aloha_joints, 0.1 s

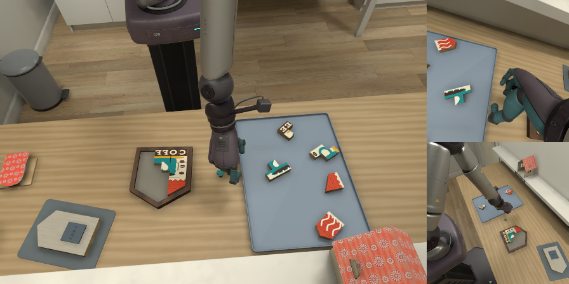R joints -27 51 -16 115 -31 -13 82, 496 125 78, -12 35 -93, 89 -38 -26, 32, tips 16 15 108, 16 79 109, 6 43 74, -10 40 66, -22 39 59. Torso joints 813. Base. Camera 856 9 750, -55 7 -83, 19 98 -4
[-0.472, 0.898, -0.277, 2.001, -0.535, -0.225, 1.426, 0.33, 0.016, 0.015, 0.108, 0.016, 0.079, 0.109, 0.006, 0.043, 0.074, -0.010, 0.040, 0.066, -0.022, 0.039, 0.059, 0.813, 0.000, 0.000, 0.000]

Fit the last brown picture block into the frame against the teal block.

[-0.494, 0.980, -0.278, 1.981, -0.664, -0.567, 1.212, 0.33, 0.016, 0.016, 0.108, 0.016, 0.079, 0.108, 0.006, 0.043, 0.073, -0.010, 0.040, 0.066, -0.022, 0.039, 0.059, 0.813, 0.000, 0.000, 0.000]
